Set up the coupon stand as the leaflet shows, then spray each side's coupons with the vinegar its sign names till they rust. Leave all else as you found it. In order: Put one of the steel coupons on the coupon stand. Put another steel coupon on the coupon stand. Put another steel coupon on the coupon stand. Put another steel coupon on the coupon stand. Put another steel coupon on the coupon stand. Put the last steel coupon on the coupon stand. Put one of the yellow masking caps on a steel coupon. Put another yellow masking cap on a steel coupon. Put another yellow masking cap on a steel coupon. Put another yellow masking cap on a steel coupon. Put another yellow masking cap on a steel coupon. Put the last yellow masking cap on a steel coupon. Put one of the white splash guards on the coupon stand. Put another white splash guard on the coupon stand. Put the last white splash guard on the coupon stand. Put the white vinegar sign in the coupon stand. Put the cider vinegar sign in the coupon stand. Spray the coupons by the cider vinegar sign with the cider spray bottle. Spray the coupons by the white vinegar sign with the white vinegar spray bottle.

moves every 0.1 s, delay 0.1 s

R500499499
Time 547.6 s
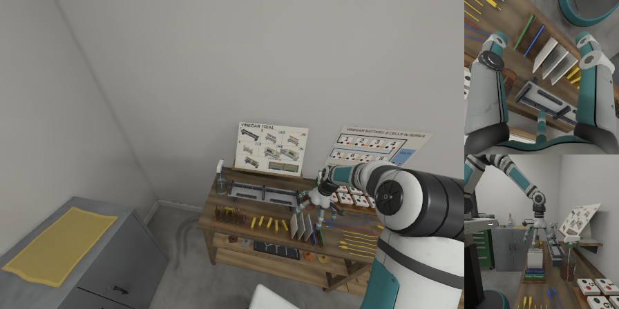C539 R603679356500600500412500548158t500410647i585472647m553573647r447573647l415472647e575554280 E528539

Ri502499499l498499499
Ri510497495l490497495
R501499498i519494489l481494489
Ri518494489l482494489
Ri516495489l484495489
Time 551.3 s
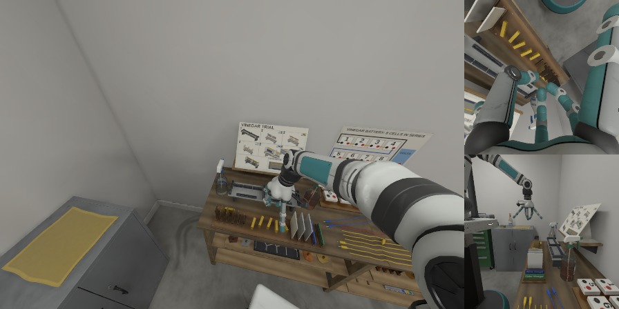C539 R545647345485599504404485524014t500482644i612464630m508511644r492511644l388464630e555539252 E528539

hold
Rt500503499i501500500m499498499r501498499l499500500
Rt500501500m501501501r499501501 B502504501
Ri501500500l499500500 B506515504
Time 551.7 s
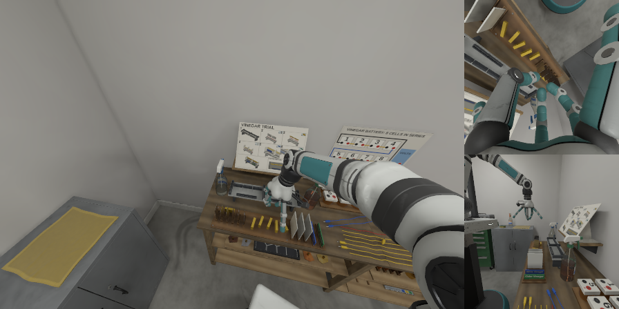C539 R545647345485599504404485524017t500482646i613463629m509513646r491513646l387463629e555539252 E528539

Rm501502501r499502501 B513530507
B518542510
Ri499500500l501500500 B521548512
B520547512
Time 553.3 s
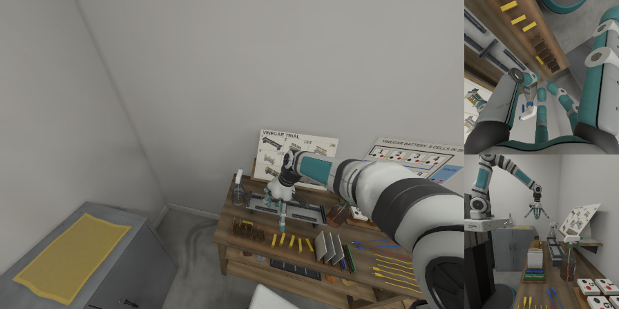C539 R545647345485599504404485524019t500482647i611464631m510514647r490514647l389464631e555539252 E528539

E498501
E481511
E452528
E420547
E398559
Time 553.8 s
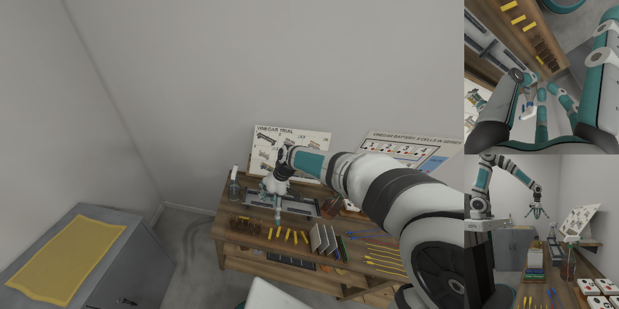C540 R540647347485599503403485521019t500482647i611464631m510514647r490514647l389464631e554538254 E526540

E395561
E413551
E445532
hold
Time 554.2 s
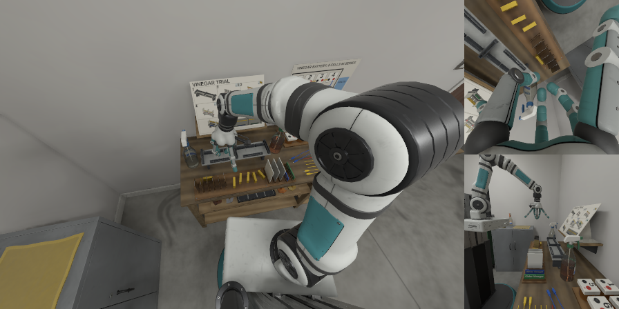C555 R484641355485599496404485477019t500482647i611464631m510514647r490514647l389464631e537532278 E500555

hold
hold
hold
hold
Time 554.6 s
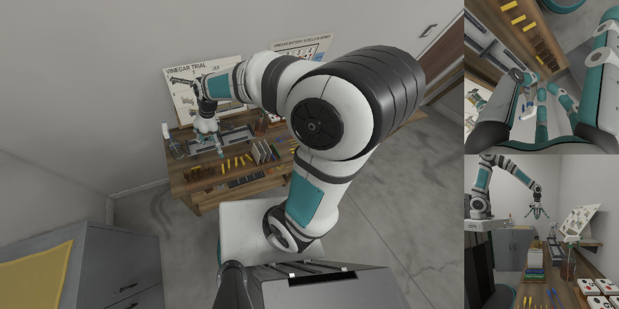C558 R472640354485599495407485468019t500482647i611464631m510514647r490514647l389464631e533531282 E495558

hold
R502508499
R502519498
R502533497
R502542497
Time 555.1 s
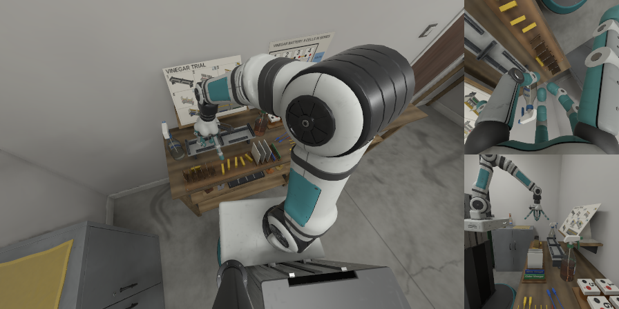C558 R473646353486599495407485468019t500482647i611464631m510514647r490514647l389464631e531532283 E495558

R502548497
R503549497
R503550496
R503549496
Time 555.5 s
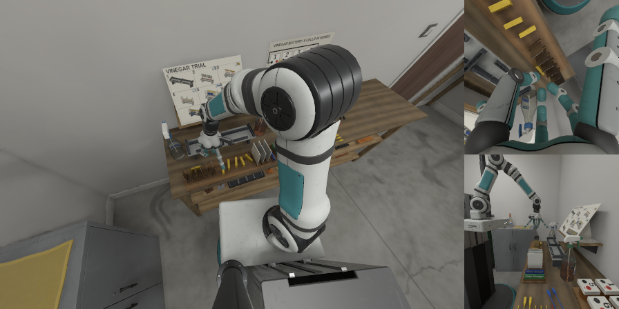C558 R473667352486599495407485468019t500482647i611464631m510514647r490514647l389464631e526535292 E495558

R503547496
R502543497
R502532498
R501520498
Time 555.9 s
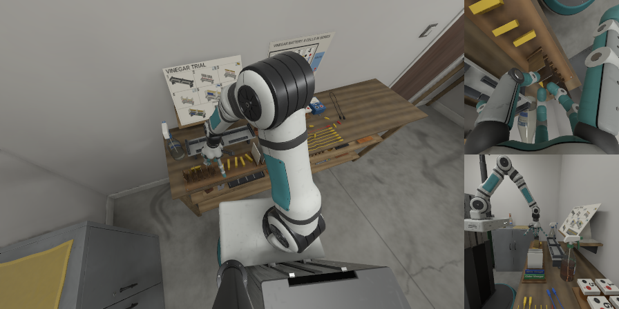C558 R474687351486599495407485468019t500482647i611464631m510514647r490514647l389464631e518542303 E495558

R501510499
R501504499
hold
R501499499
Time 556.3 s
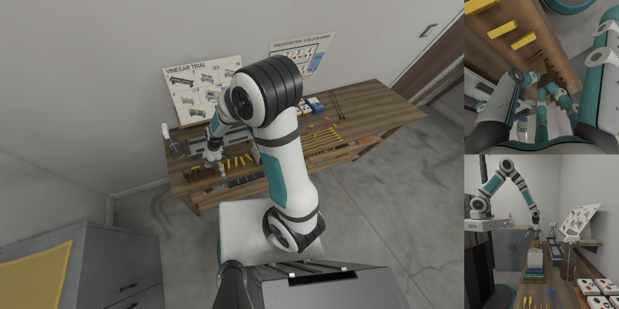C558 R474691351485599495407485468019t500482647i611464631m510514647r490514647l389464631e516545306 E495558

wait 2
R502505499
R502512499
R502516499500501499500
R501516499
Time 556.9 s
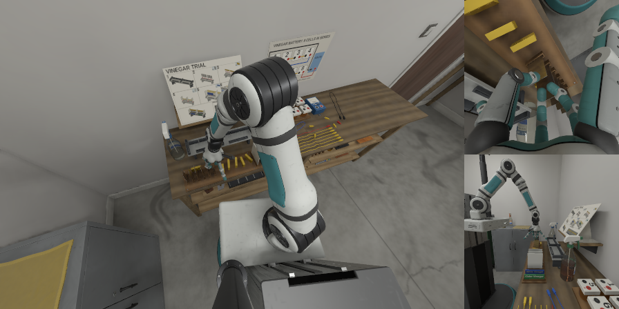C558 R474694351485599495407485468019t500482647i611464631m510514647r490514647l389464631e515546308 E495558

R501515499501500500500
R501512499
R502506498
hold
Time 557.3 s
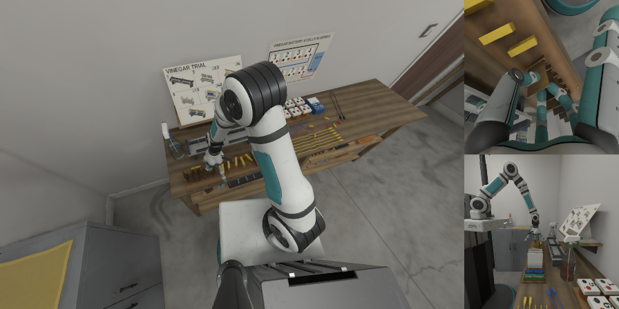C558 R474701351486599496406486468019t500482647i611464631m510514647r490514647l389464631e512550311 E495558

R501499499
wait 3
Rt500504500i502499498m498497500r502497500l498499498
Rt500505500m497496500r503496500
Rt500505500m497496500r503496500
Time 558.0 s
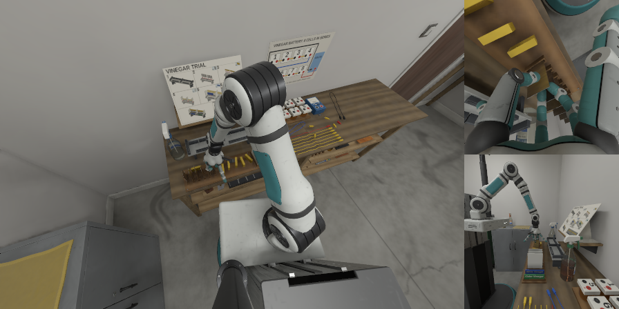C558 R474701351486599496406486468018t500483647i611464631m510514647r490514647l389464631e512550312 E495558

Rt500505500m497495500r503495500
Rt500505500m497495500r503495500
Rt500505500m496495500r504495500
Rt500506499m495494501r505494501
